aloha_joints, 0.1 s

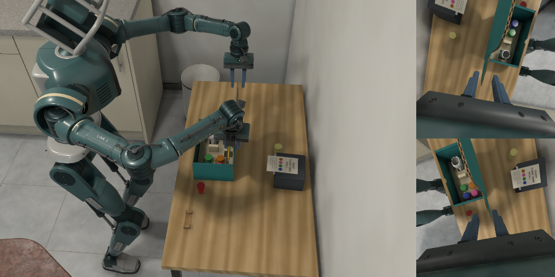R joints 90 33 -81 70 98 -89 -48, 571 -163 260, 1 25 -97, 100 -6 -1, 30. L joints 84 30 -71 68 91 -94 -51, 576 157 257, 0 -26 -97, -100 -1 0, 30. Torso joints 419. Base. Camera 605 -1126 1346, -8 67 -74, 100 9 -3
[1.474, 0.519, -1.239, 1.184, 1.592, -1.643, -0.896, 0.27, 1.575, 0.571, -1.418, 1.229, 1.716, -1.553, -0.841, 0.27, 0.419, 0.000, 0.000, 0.000]

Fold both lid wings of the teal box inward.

[1.470, 0.516, -1.239, 1.173, 1.586, -1.636, -0.925, 0.27, 1.561, 0.543, -1.414, 1.183, 1.718, -1.552, -0.913, 0.27, 0.419, 0.000, 0.000, 0.000]
